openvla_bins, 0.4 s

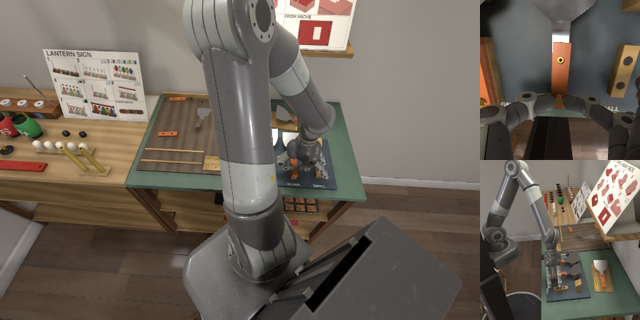R 216 34 841, 1 56 83, 100 5 -4, 9, tips 0 -18 157, 30 111 168, 0 15 160, -30 111 168. Base. Head -40 56. Camera 771, 0 -56 -83

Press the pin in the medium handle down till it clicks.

127 126 123 128 132 126 22 128 128 128 128 137 121 128 128 128 128 137 121 128 128 128 128 128
